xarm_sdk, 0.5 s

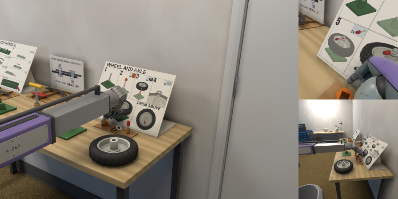R 691 -539 834, 21 36 -91, 86 -50 0, 26, tips 15 18 122, 15 81 123, 6 37 87, -9 31 78, -18 32 70. Base. Camera -730 -297 1473, 89 -29 -34, -29 -95 4
arm.set_servo_cartesian([690.5, -539.3, 834.0, -179.9, -24.9, 59.7])
arm.set_gripper_position(239)
arm.move_thumb(15.1, 17.8, 122.0)
arm.move_index(14.9, 81.0, 123.1)
arm.move_middle(6.3, 36.8, 86.8)
arm.move_ring(-8.6, 31.0, 78.4)
arm.move_little(-18.2, 31.8, 70.3)
base.move(0.0, 0.0, 0.0)

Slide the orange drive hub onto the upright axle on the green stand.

arm.set_servo_cartesian([691.2, -538.5, 826.5, -179.9, -24.8, 59.7])
arm.set_gripper_position(97)
arm.move_thumb(15.2, 28.1, 122.1)
arm.move_index(15.0, 67.3, 123.2)
arm.move_middle(6.2, 36.1, 86.3)
arm.move_ring(-8.8, 31.2, 77.4)
arm.move_little(-17.6, 32.2, 70.6)
